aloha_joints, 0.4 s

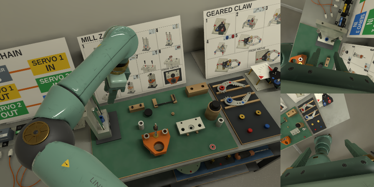R joints 140 41 -103 101 -99 124 -164, 423 -198 426, 0 0 -100, 0 -100 0, 110. L joints 106 56 -101 86 125 -125 -1, 509 438 219, -9 32 -94, 96 28 0, 44. Torso joints 325. Base. Camera 137 304 737, 58 5 -82, -2 -100 -7
[1.848, 0.982, -1.755, 1.502, 2.182, -2.190, -0.021, 0.40, 2.442, 0.724, -1.797, 1.766, -1.733, 2.165, -2.867, 1.00, 0.325, 0.000, 0.000, 0.000]

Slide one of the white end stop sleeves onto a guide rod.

[1.766, 0.763, -1.933, 1.529, 2.198, -2.191, 0.375, 0.40, 2.442, 0.724, -1.796, 1.766, -1.733, 2.164, -2.867, 1.00, 0.326, 0.000, 0.000, 0.000]
